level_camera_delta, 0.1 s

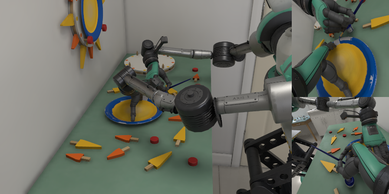R 80 537 1089, 63 69 -35, -45 -4 -89, 0, tips 18 38 106, 19 53 108, 7 45 62, -10 43 56, -22 42 51. L -52 601 1037, 0 100 0, -13 1 -99, 96, tips 15 36 106, 21 -130 107, 3 -131 108, -13 -131 105, -31 -125 83. Base. Camera 603, -1 46 89, 100 3 0

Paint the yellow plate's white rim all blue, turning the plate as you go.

R511504485500510500500t502520489i507476472r500500500l500500500 L499505499500500500500t501500500i500500500m500498501r500500500l500500500 B500500500
